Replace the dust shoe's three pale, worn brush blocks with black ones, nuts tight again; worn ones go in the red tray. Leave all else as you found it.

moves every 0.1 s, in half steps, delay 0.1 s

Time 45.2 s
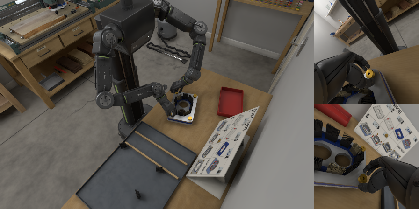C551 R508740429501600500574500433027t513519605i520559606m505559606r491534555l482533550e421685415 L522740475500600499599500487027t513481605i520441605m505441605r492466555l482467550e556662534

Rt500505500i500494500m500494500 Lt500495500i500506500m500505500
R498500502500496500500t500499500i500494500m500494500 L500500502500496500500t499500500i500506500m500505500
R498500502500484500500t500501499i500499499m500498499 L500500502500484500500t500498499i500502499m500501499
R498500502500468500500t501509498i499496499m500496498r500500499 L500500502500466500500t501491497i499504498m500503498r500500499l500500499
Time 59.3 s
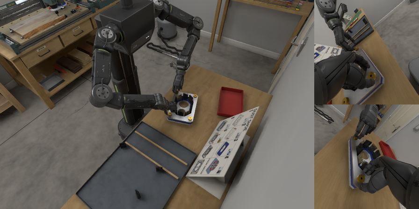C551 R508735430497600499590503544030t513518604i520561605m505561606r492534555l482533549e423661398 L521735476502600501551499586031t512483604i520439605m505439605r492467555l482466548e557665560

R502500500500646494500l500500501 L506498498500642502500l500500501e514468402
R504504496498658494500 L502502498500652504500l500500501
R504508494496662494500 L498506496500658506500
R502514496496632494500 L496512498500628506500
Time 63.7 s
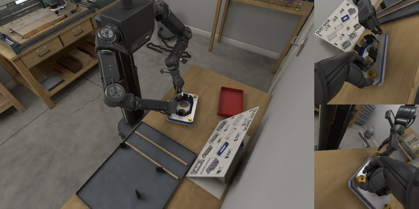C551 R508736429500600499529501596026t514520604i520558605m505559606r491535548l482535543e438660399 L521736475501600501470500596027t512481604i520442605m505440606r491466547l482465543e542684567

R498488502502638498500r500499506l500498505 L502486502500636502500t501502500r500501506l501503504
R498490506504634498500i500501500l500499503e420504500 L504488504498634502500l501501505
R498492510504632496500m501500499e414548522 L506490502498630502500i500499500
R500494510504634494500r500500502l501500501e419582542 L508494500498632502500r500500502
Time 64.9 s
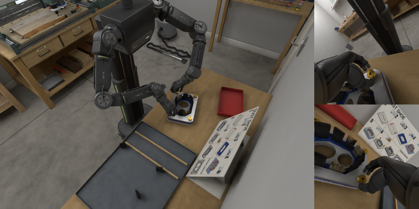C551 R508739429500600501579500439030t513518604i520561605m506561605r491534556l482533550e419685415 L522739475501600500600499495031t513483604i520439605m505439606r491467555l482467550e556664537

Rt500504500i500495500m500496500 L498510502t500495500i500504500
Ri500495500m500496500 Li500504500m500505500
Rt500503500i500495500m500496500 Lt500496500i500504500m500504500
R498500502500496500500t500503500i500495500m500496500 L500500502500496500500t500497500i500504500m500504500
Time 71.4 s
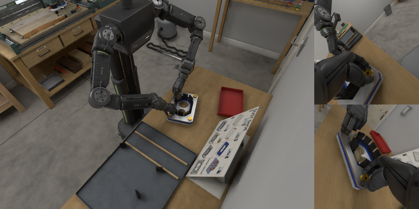C551 R508740430499600499589501545016t512526604i520553605m504555605r492533551l482533546e426661398 L521740475501600501550499586017t513475604i520447605m505445605r492466550l483467545e555668560

R502496498502390498500r500501498l500501498 L502498500496386500500r500499498l500499498
R500496500502388500500 L502498500498384498500
R500496502502388500500 L504498500498384498500
R500496502502388500500e584512518 L504498500498386498500
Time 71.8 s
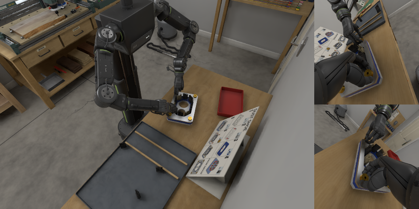C551 R508740429500600499551501586016t514526604i520553605m506555605r492534548l482534543e435661399 L521740475500600500494499600017t512475604i520447605m505445605r492465548l482466543e544682568

R500496502502398500500r500501499l500501499 L504498502498396498500t503483495r500499499l500499500
R500498502502420500500 L504498502498418498500
R500498502500446502500 L502498502500444498500
R500498502500470502500
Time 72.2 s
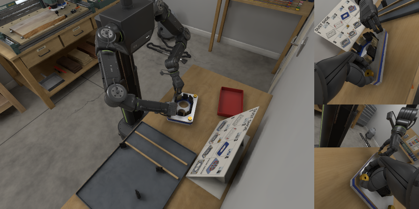C551 R508740429501600500503500600016t514525604i520553605m506555605r492535548l482535543e445663402 L522740475500600499445500584017t513476604i520447605m505446605r492464547l482465543e533692567

Rt499515495r500501499 Lt502488497i499505499m500506498
Rt498510497i499494498m499493498
hold
Rm500493498
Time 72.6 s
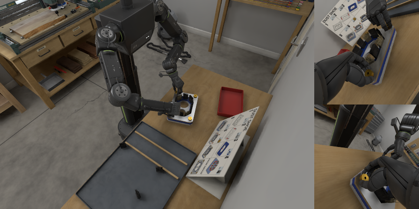C551 R508740429500600500493500600016t513525604i520553605m505555605r492536547l482535542e447663402 L522740475500600500438500579017t513476604i520447605m505445605r492464547l482465543e531693566

hold
Rt499506499i499497500m500496499 Lt501493498i499503499m500504498
Rt500501500i500499500m499500500 Lt500499500i500501500m500501500
R498494502500502500500t500499500i500501500m499501500 L500496502500502500500t500501500i500499500m500499500
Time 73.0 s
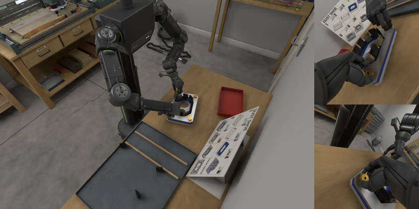C551 R508740429500600500493500600017t513524604i520553605m505555605r492536547l482535542e447663402 L522740475500600500438500579018t513476604i520447605m505445605r492464547l482465543e531693566

R498490502500508500500t500499500i500502500m500502500 L500490502500508500500t500502500i500498500m500499500
R498482502500518500500t500498500i500502500m500502500 L500484502500518500500t500502500i500498500m500498500e524482504
R498476502500532500500t500498500i500503500m500503500 L498476502500532500500t500502500i500497500m500497500e536472507
R498474504500556500500t500496500i500505500m500504500r500500501l500499501 L498474502500556500500t500505500i500494500m500495500r500501502l500501501e554454513
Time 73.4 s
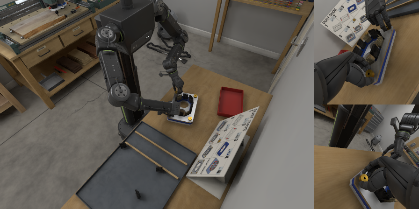C551 R508738429500600500499500600022t513522604i520556605m505558606r492536547l482535542e445662401 L522738475500600500442500582023t513479605i520444606m505443606r492464547l482465543e534691567

R500476502500590500500r500498505l500498504 L498478504500590500500t500504500r500501503l500502504e576430515
R500482502500618500500t499497500i500503500m501502500r500499504l500499503 L500482504500618500500l500501503
R498486500500630498500l501499505e418472480 L500486504500630500500r500501505
R498490502500632498500r500498503e428470483 L502486504500630502500l501501503
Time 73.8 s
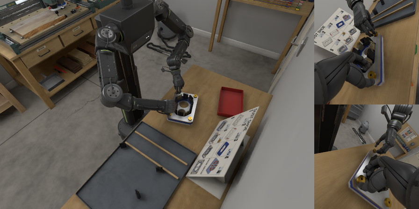C551 R508735429499600498544502590029t513519604i520560605m505561606r492535551l481534546e433659398 L521736475501600501486499599031t512482605i520439605m505438606r492465550l482466546e546680568

R498490506502628496500t500499500r500498503l501499503e428502499 L504490502500628502500r500501504
R500492510504626496500e426540517 L508492502500626502500
R500496510504632494500r500500501l500500501 L508496500500630502500l500500501
R502498504502640494500r500501501 L508498498498638502500l500500501
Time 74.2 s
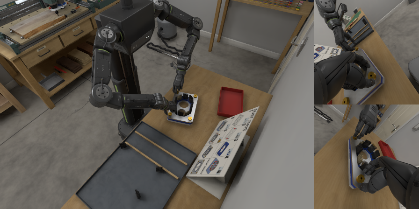C551 R508735429497600499590503543031t513518604i520561605m505561606r492533554l482533549e422661399 L521735476502600501552498585032t512483605i520439605m505438606r492467555l482467549e557665559

R504502498498650494500 L502502498498646504500l500500501
R504506496496654494500r500501501 L498506498500650506500
R504512496496630492500 L496512498500626506500
R500520496496586494500 L496518498500582504500
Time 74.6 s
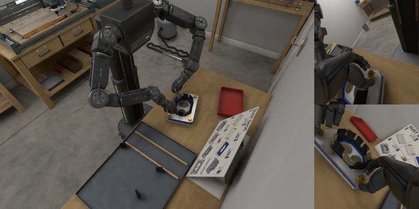C551 R508736430498600501595503469031t513518604i520561605m505561606r492534555l482533550e419676408 L523736476502600500596498527032t512483605i520439605m505438606r492467555l482467550e557663544

R498522498 L496520500
R498520500i500499500m500499500 L496518502500516502500t500499500i500501500m500501500
R498514502t500505500i500494500m500494500 L498514502t500494500i500506500m500506500
hold
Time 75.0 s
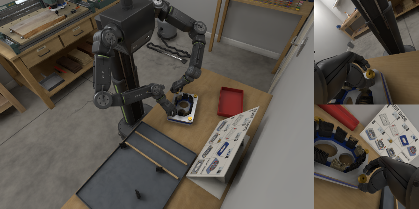C551 R508739429500600500583500444030t513518604i520560605m505561606r492534555l482533550e420681412 L522739475500600499600500501030t513482605i520439606m505439606r492467555l482467550e556665539

Ri500494500m500494500 Lt500494500i500506500m500506500
Rt500504500i500494500m500494500 Lt500495500i500506500m500506500
R498500502500492500500t500499500i500498500m500494500 L498498502500492500500t500500499i499506500m500501500
R498500502500480500500t500504499i499497499m500498499 L498498502500478500500t500496499i499503499m500503499
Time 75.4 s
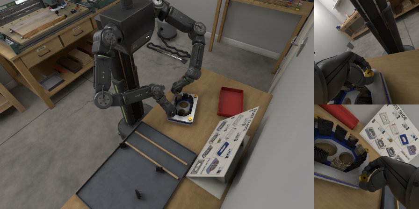C551 R508740429500600500583500444020t513522605i521554606m506554606r492534555l482533550e420681412 L522740475500600500600500501019t513477605i521446606m506445606r492467555l482467550e555666539

R498500502500456500500t501511497i499494498m499495497r500500498l500500499e494466474 L500500502500454498500t501488497i499505498m500506497r500499499l500500499
R498500502500430500500t501518495i498491497m499492496l500500498 L500500502500428498500t502482495i499507497m499509496r500500497l500500498
R498500502500408500500t501517495i498490497r500500497l501500498 L500498502500408500500t502486496i499506498m499507497l501500498
R498498502500398500500t501517495i498489497m500491497l501500498 L500498502498398500500t502485496i498507498m499508497r500500498l501500498e511492572
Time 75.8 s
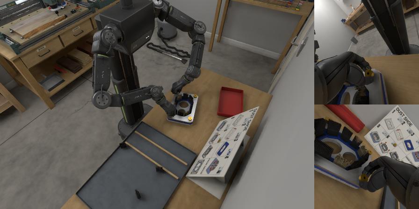C551 R508740429500600500594500466017t513523604i520554606m505553605r492534553l482533548e419675407 L522740475501600500597499525017t513476604i521447605m505445606r492466553l482467548e556666546

R498498502500392500500r500500498l501500498 L500498502498394502500t502484495m500509496r500500498l501500498
R498500502502392500500m500491496r500500498l500500498 L500498502496392502500t502483494i498509497m500510496r500500498l500500498
R496500500502392498500r499500498l500500498 L498498502496392502500t501483494r500500498l500500498
R498500498502394498500 L496498502496392502500r500500498l500500498
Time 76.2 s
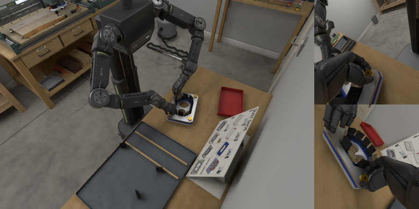C551 R508740430499600500597501522017t512524604i520553606m505554605r492534551l483533546e423664400 L522740475501600501568498573016t514475604i520446606m505445605r492467551l483467546e557665556

R498498496500394498500i499491497r500500498l500500498 L496498500496392502500r500500498
R500498496500394498500 L498498500496390500500
R500498498500392498500 L500498500496388500500
R500498500502390498500 L500498500498388498500
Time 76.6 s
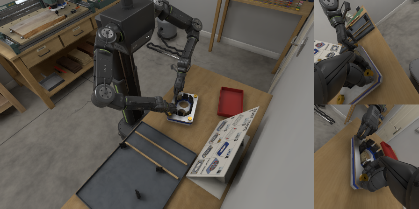C551 R508740429499600498571502571017t514524604i520554606m505554605r492534549l482533544e432659398 L522740475500600501519499598016t512475604i520447605m505445605r492467549l483467544e549676566

R500498500504390500500t500516495i498489496r500501499l500501499e576516517 L500498500498388498500r499499499l500499499
R500498500502390500500 L502498500498388498500
R500498500502404500500 L502498502498402498500
R500498502502424500500 L502498502498424498500e442548483
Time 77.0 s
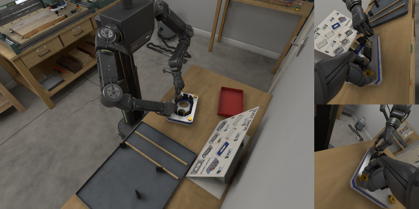C551 R508740429501600499521501598016t514524604i520553605m505554605r492535548l482534543e442661400 L522740475500600500462500593016t512475604i520447605m505445605r491466548l482466544e536689568

R500498500500452502500t499516495r499501499l500501500 L500498502500450498500
R500498502500474502500
Lr500499499l500499499
hold
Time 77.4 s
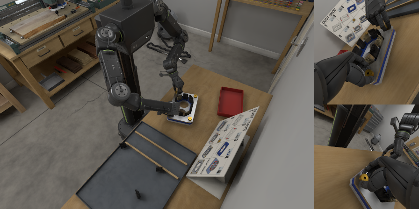C551 R508740429500600500494500600016t513524604i520553605m505554605r491535547l482535543e447662402 L522740475500600499439501579017t513475604i520447605m505445605r491466548l482466543e531693566

hold
Rt499515495i499490497m500491497r500501500 Lt501484495r500499500
Rt499507498i499495499m500496499 Lt500492498i500504499m500505498
R498498502t500499500i499500500m500500499r500499500 L500498502500502500500t500501500i500499500m500500501r500501500
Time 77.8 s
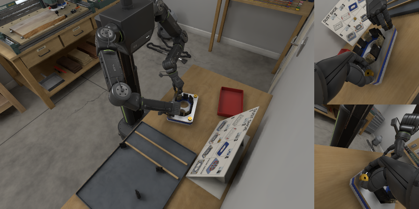C551 R508740429500600500493500600017t513524604i520553605m505554605r491536547l482535543e448662402 L522740475500600500438501578017t513475604i520447605m505445605r492465547l482465543e531693566

R498492502500506500500i500501500m500501500r500499500 L500492502500506500500m500499500r500501500
R498486500500512500500t500499500i500502500m500502500 L500486502500512500500t500501500i499498500m500498500
R498478500500526500500t500499500i500502500m500502500 L500478502500526500500t500502500i500498500m500498499
R498474502500544500500t500497500i500503500m500503500 L498474502500544500500t500503500i500497500m500497500
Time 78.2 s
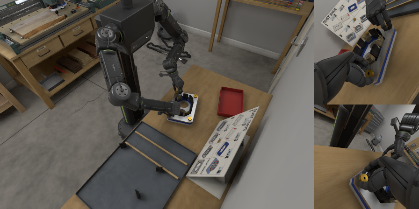C551 R508739429500600500497500600021t513522604i520556606m505556606r491535547l482535543e446661401 L522739475500600500441500580021t513478605i520445606m505443606r492465547l482465543e533692567

R498476502500576500500t500496500i500506500m500505500r500499502l500500502e440478477 L498476502500576500500t500505500i500495500m500496500r500500503l500500502
R498480502500606500500i500505500r500499505l500499503 L498480502500606500500t500504500r500501503l500501503
R498484500500624498500r500500504l501497504 L500484504500624500500r500501506l500502505
R498486502500630498500r500500503l501499504 L500486504500630500500l500501503
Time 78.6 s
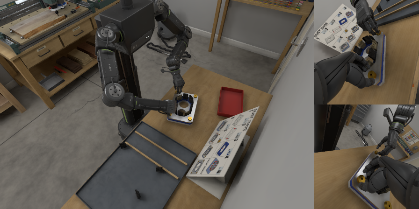C551 R508736429499600499536501593030t513519604i520561606m505561606r492534550l482534545e436657397 L522736475501600500477500597030t513482605i520440605m505439606r492466550l482466545e543682569

R498490504502628496500l500500503e428488491 L502488504500628502500l500500503
R498490508504624496500r500500502l500500502e424528509 L504490502498624502500r500500502
R500494510504624494500e421568530 L508494500498624502500
R500498506502632494500r500500502e429592547 L508498500500628502500l501500501
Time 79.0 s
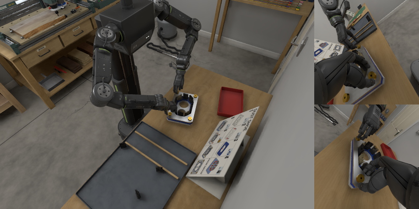C551 R507735429498600499586502550031t513518604i520561606m505561606r492534553l482533549e424659397 L522735476502600501544499590031t513483605i520439606m505439606r492467554l482467549e555668562

R502502500500640494500l500500501 L504502498500636502500r500500501
R504506496498648494500 L500506498500642504500
R504510494496636494500r500500501 L498512498500632506500l500500501
R502518496496596494500 L496518498500592506500
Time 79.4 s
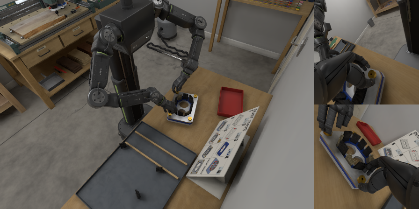C551 R508736430498600501598502482031t513518604i520561606m505561606r492534555l482533550e418674406 L523736476503600500592498539031t513483605i520439606m505439606r492467555l482467549e557664547

R500522498 L496520500500552504500
R498522500 L496520502
R498516502t500504500i500494499m501495499 L496514502t500495500i500505500m500505500
L498510502m500506500
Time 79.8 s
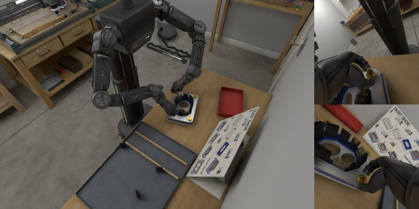C551 R508739429500600500588500452030t513518604i520561606m505561605r492534555l482533550e419680411 L522739475500600500600500509031t513483605i520439606m505439606r492467555l482467550e555666542

Rt499504500i500494500m500495500 Lt500495500i500506500m500506500
Rt499504500i500496500m500496500 Lt500495500i500506500m500506500
R500500502500496500500i500496500m500496500 L500500502500494500500i500504500m500501500
R498500502500484500500t500499500i500501500m500495500 L500500502500482500500t500496499i500503499m500503498
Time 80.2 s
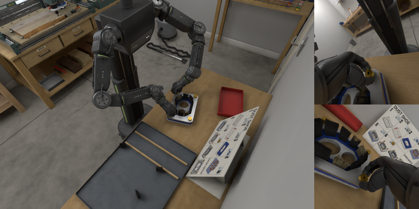C551 R508739429500600500587500451020t512522604i520555606m505555605r492534555l482533550e419680411 L522740475500600500600500509020t513477605i520445606m505445606r492467555l482467550e555667541

R498500502500464500500t500503499i500498499m500499499 L500500502500462500500t501489497i499506498m500506497r500500498l500500498e507496528
R498500502500438500500t501510497i499494498m500497498r500500499l501500499 L500500502500438500500t502483494i498509497m499510496
R498500502500418500500t501516496i499491498m500494497r500500497l501500498 L500498502498418500500t502483494r500500497l501500498
R498498502500404500500t501512497i499493498e513430450 L500498504498404500500t502483494i498511496m499510496l501500498
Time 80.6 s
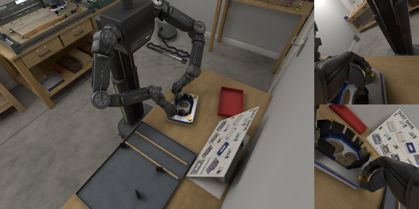C551 R508740429500600500595500470018t512524604i520555605m505554605r492534555l482533550e418675407 L522740475501600500596499530017t512476604i520446606m505446605r492467554l482467548e556666547

R498498502500398500500i499493498l501500498 L500498504498398500500m500509497r500500498
R498498502500398500500t503513497i499492498m499493498r500500498l501500498 L500498504498396500500r500500498l500500498
R498498500500398500500t503515495i499491497m499492497r500500498 L498498502498396502500r500500498l500500498
R500498498500398500500r500500498l500500498 L496498502496396502500
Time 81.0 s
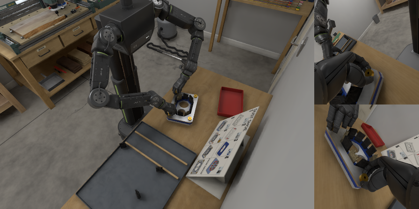C551 R508740430499600500597501524017t512525604i520554605m505554605r492534552l483533547e423664400 L523740475501600501567498574017t512475604i520446605m505447605r492467551l482467546e557666557

R500498496500398500500r500500498l500500498 L496498502496396502500r500500498l500500498
R500498498500398498500i498490497r500500498 L496498502496396500500
R500496500502396498500 L498498500498394500500
R500496502504396498500r500501498l500501499 L500498500498394498500t505483494i499510497r500499499l500499499
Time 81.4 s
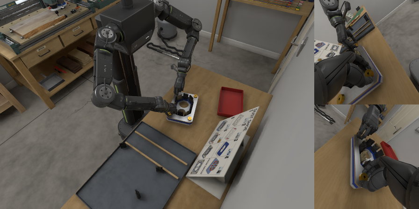C551 R508740429499600498571502570016t514526604i521556605m504553604r492534549l482533545e432659397 L522740476500600501520499598017t511476604i520446605m505447605r492467549l482467544e549677567

R498496502504394500500 L500498500498392498500
R498498502502394500500e578514519 L500498500498392498500e420576502
R498498502502402500500 L500498502498400498500
R498498502500422500500t501514496r500501499l500501499 L500498502498420498500t503483495r499499499l500499499
